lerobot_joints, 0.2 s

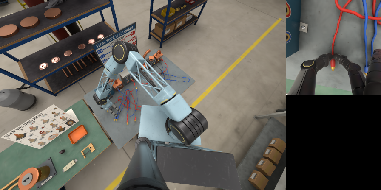R joints -41 78 41 100 -83 40 -107, 243 602 25, 0 0 -100, -51 -86 0, 0, tips 0 -14 177, 30 121 160, 0 9 179, -30 123 158. Torso joints 785. Base. Head 5 68. Camera -3 209 1061, 38 4 -92, 10 -100 0
{"j1.pos": -41.1, "j2.pos": 77.8, "j3.pos": 41.2, "j4.pos": 99.9, "j5.pos": -82.8, "j6.pos": 40.3, "j7.pos": -107.3, "grip.pos": 0, "thumb_x.pos": 0.0, "thumb_y.pos": -14.4, "thumb_z.pos": 176.9, "index_x.pos": 30.3, "index_y.pos": 121.3, "index_z.pos": 160.1, "middle_x.pos": 0.0, "middle_y.pos": 9.2, "middle_z.pos": 179.3, "ring_x.pos": -30.3, "ring_y.pos": 123.3, "ring_z.pos": 158.2, "t1.pos": 784.8, "forward.pos": 0.0, "left.pos": 0.0, "turn_left.pos": 0.0, "pan.pos": 5.5, "tilt.pos": 67.5}

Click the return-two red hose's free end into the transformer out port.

{"j1.pos": -40.8, "j2.pos": 77.4, "j3.pos": 41.4, "j4.pos": 100.3, "j5.pos": -82.3, "j6.pos": 40.4, "j7.pos": -107.8, "grip.pos": 0, "thumb_x.pos": 0.0, "thumb_y.pos": 9.6, "thumb_z.pos": 164.9, "index_x.pos": 30.3, "index_y.pos": 113.3, "index_z.pos": 166.1, "middle_x.pos": 0.0, "middle_y.pos": -25.8, "middle_z.pos": 159.3, "ring_x.pos": -30.3, "ring_y.pos": 116.8, "ring_z.pos": 163.9, "t1.pos": 784.6, "forward.pos": 0.0, "left.pos": 0.0, "turn_left.pos": 0.0, "pan.pos": 5.3, "tilt.pos": 67.5}
